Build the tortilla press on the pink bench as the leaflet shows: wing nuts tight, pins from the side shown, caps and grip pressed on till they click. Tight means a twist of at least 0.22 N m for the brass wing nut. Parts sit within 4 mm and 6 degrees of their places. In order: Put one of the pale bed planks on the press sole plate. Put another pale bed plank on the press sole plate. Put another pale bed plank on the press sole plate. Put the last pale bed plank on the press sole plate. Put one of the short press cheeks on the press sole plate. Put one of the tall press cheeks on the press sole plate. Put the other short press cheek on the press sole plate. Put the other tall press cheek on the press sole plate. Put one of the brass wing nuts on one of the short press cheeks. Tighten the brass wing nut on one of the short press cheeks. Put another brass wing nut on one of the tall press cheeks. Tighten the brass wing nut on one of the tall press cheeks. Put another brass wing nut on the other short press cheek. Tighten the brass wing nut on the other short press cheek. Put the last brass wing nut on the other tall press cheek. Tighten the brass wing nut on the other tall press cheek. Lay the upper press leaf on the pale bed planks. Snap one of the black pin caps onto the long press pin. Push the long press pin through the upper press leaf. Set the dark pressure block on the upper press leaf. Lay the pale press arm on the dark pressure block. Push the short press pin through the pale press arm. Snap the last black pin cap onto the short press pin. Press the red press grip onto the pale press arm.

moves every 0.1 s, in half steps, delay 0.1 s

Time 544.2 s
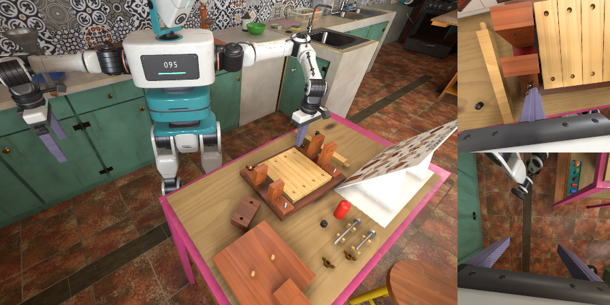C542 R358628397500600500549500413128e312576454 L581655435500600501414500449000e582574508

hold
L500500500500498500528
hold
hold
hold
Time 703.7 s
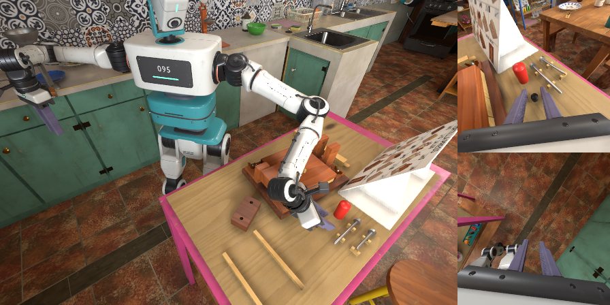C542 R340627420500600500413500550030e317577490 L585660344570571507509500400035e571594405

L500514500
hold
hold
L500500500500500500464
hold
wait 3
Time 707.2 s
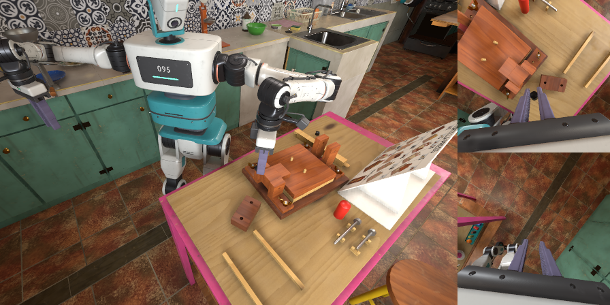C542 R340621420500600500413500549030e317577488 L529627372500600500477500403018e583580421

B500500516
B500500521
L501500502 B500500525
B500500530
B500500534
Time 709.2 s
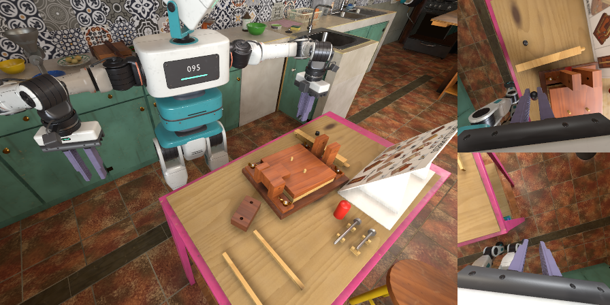C542 R410621357500600501402500478030e347577391 L582627450500600500549500413018e588580522

B500500583
B500500584
B500500584
B500500585
B500500586
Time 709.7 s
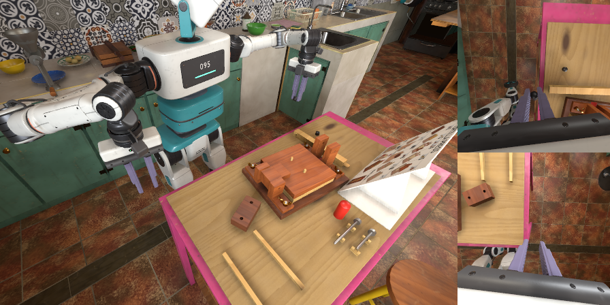C542 R451621349500600501414500448030e380577361 L585627491500600500574500433018e567580561

L501500502 B500500586
B500500585
B500500584
B500500584
B500500583
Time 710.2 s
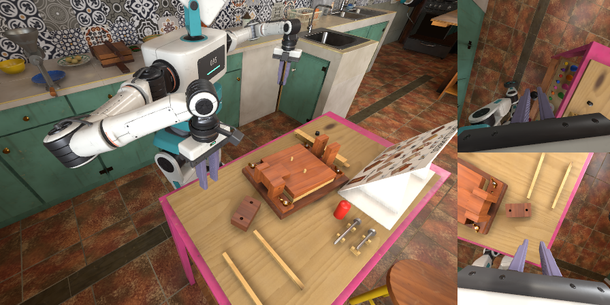C542 R493621354500600501436500423030e422577343 L574627532500600500592500460018e534579593

B500500582
B500500580
B500500579
B500500577
B500500574
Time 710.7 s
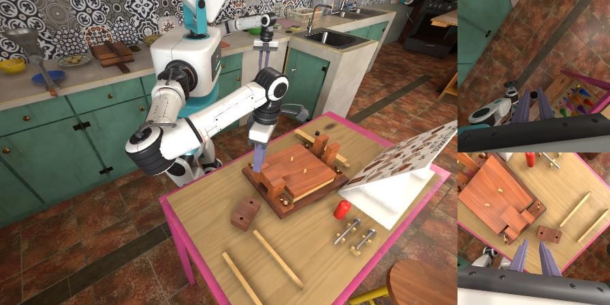C542 R530621372500600500463500407030e466577339 L551627566500600500600500491018e495579612

B500500572
B500500569
B500500566
B500500563
L502500499 B500500560
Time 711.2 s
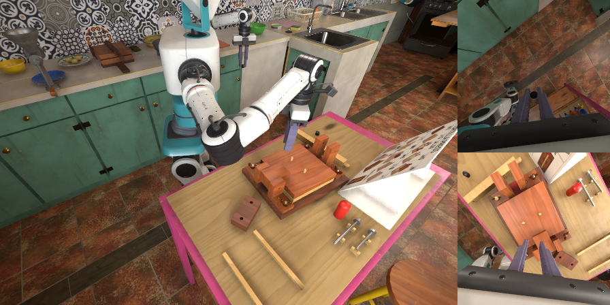C542 R556621396499600500489500401030e503577347 L524627588500600500598500518018e457580617

B500500557
B500500553
B500500549
R499500498 L499500498 B500500545
B500500541
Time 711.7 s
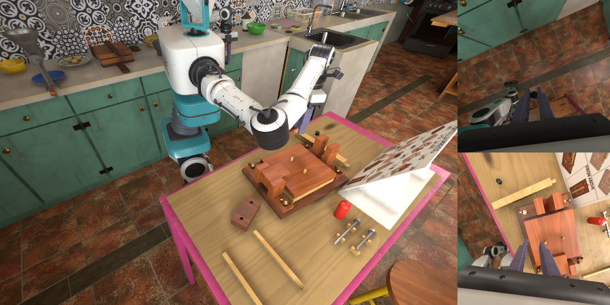C542 R571621419499600500511500401030e530577360 L499628600500600500592500539018e428580615

B500500537
B500500533
B500500528
L502500499 B500500523
B500500519
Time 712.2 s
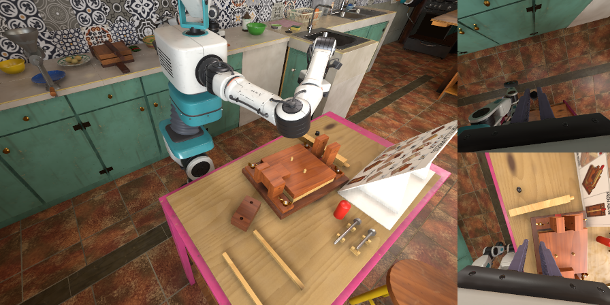C542 R578621435500600500524500403030e545577372 L482628605500600500586500551018e409580609

R499500498 B500500514
B500500509
B500500505
hold
hold
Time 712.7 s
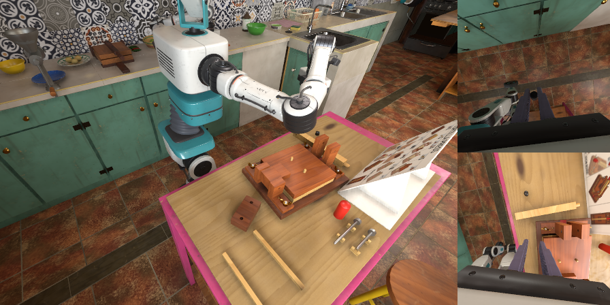C542 R580621441500600500529500404030e550577376 L476628606500600500584500555018e403580607

hold
B505500501
B518500502
B531500503
B536500504
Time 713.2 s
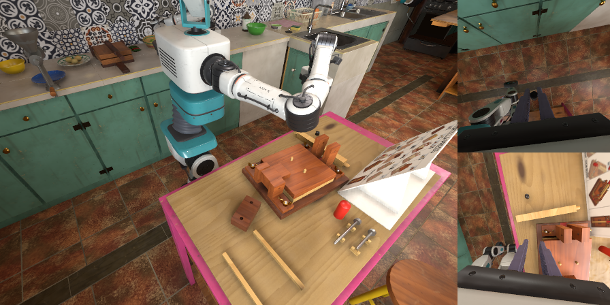C542 R584621443500600500529500404030e553577378 L479627608501600500583500555018e406580609

B529500503
B514500501
hold
hold
hold
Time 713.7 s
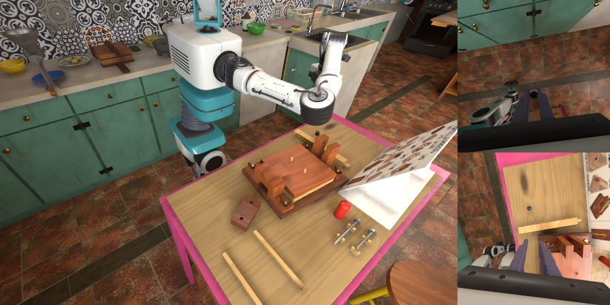C542 R593621450500600500530500405030e564577385 L487627614500600500583500556018e415580615

hold
hold
hold
hold
B500500491
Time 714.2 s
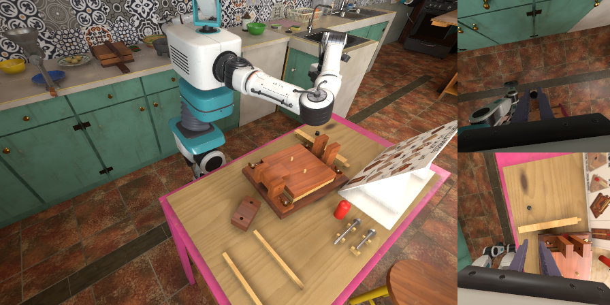C542 R593621450500600500530500405030e563577385 L487627614500600500583500556018e414580614

B500500476
B500500459
R500500496 L504500498 B500500446
B500500439
B500500439
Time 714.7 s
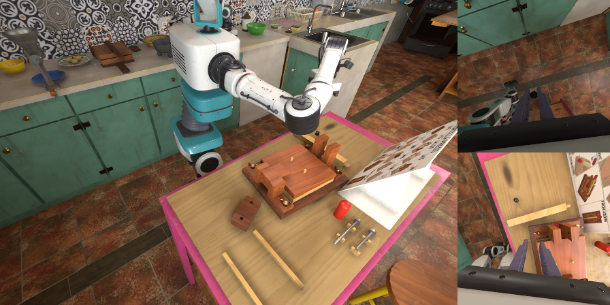C542 R586621433500600500516500401030e551577374 L505628610500600499590500544018e430580620

B500500445
B500500457
B500500474
R501500502 L498500501
R502500504 L496500502
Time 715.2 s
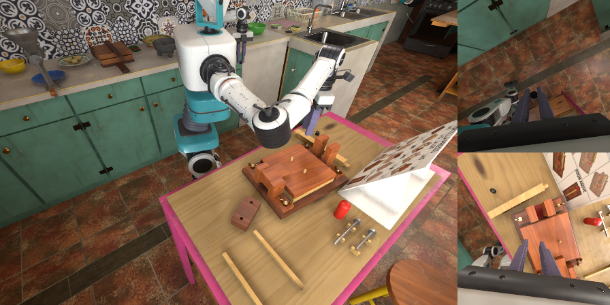C542 R576621414500600501500501400030e529577361 L524628602500600500596501529018e455580625

hold
L500500500
hold
hold
hold
R500504485500518500504
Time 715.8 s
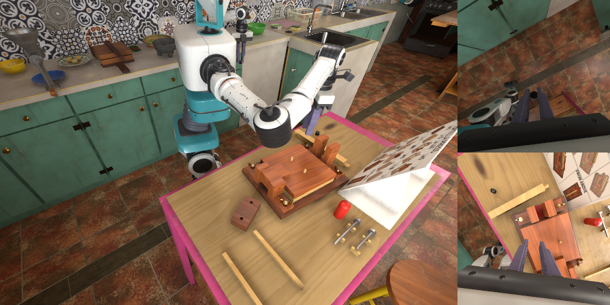C542 R577621415500600500501500400030e530577361 L523628603500600500596500529018e454580625

R498508466500538500500
R498510451502554499500
R501512443502564499500
R503514437500570500500
R506516436500572500500
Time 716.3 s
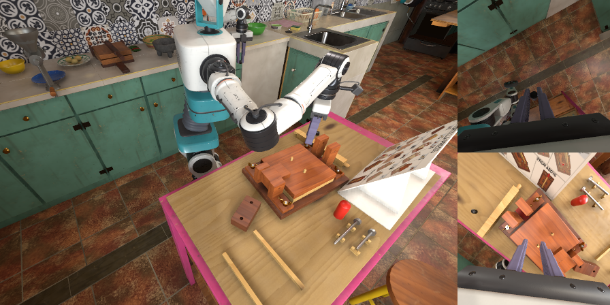C542 R576624403500600501457501410034e521577358 L523628603500600500596500529018e454580625

R508516435501572497500
R511516436501572497500
R514514437502574499500
R516516438503574501500
R521516438500572500500
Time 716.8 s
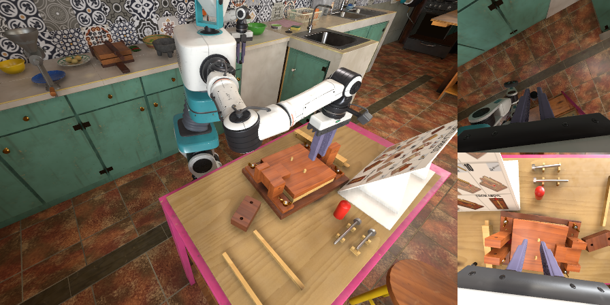C542 R579628386502600502409502460034e511576355 L523628603500600500596500529018e454580625

R525516438500572500500
R529516441502572499500e504506498
R532516444502572499500e510508502
R535516447502572499500
R538516448503574501500
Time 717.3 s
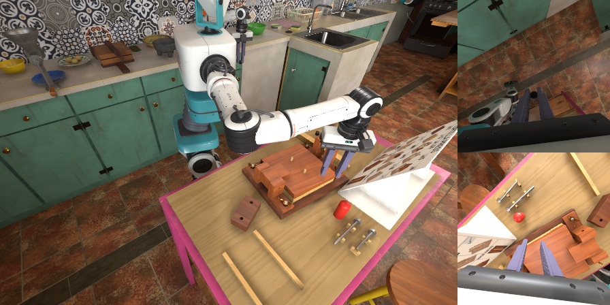C542 R587633369503600503404502528034e511576355 L523628603500600500596500529018e454580625

R541516449503574501500
R546516451502570499500
R554518450502554499500
R564520447500536500500
R571530449499518498500
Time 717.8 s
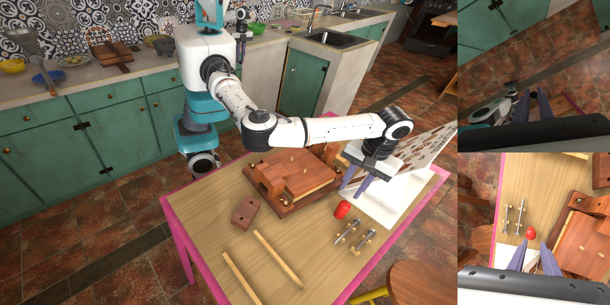C542 R600637355504600504438499578034e521578358 L523627603500600500596500529018e454580625

R570540456
R546552471
R518558487
R505546496497498499500e503502501
R502528499
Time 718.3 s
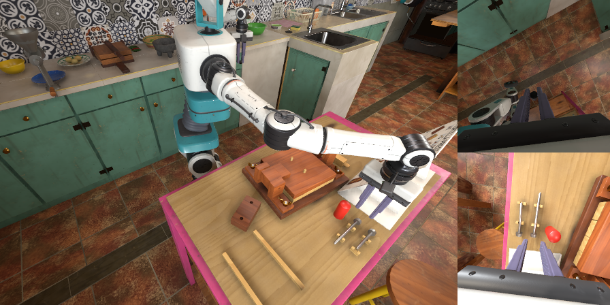C542 R612650347504600504442499581034e537582365 L523628603500600500596500529018e454580625

R501512502
R498506501
hold
hold
hold
R502516499
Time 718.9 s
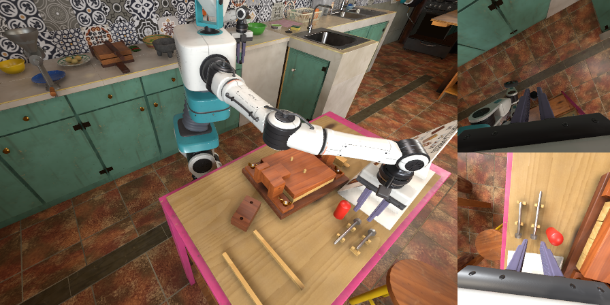C542 R612653347504600503441500581034e536582365 L523628603500600500596500529018e454580625

R502532499
R502534499
R500530500
R500528500
R500524500
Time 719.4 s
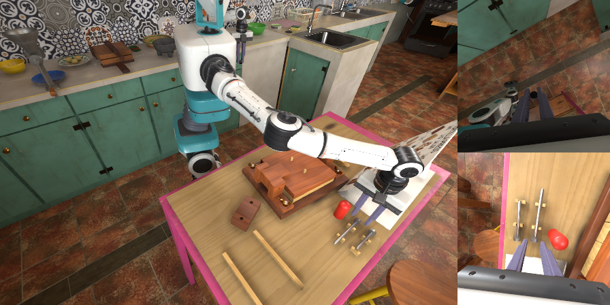C542 R612660347504600503441500581034e537584366 L523628603500600500596500529018e454580625

R500514500
hold
hold
R500500500500502500466
R500500500
R500500500500500500500
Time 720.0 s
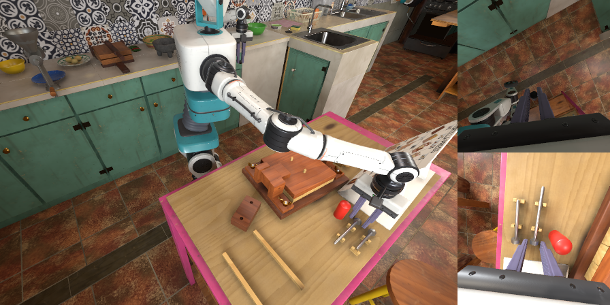C542 R612663347504600503442500581034e538585366 L523628603500600500596500529018e454580625

hold
hold
hold
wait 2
R500478500
R500456500
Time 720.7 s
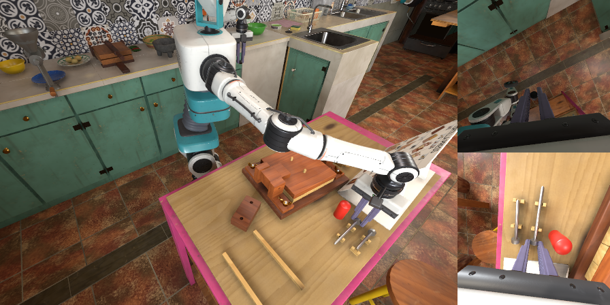C542 R612663347504600503442500581021e538585366 L523628603500600500596500529018e454580625

R500438500
R500426500
R498414501
R498406501
R500410500
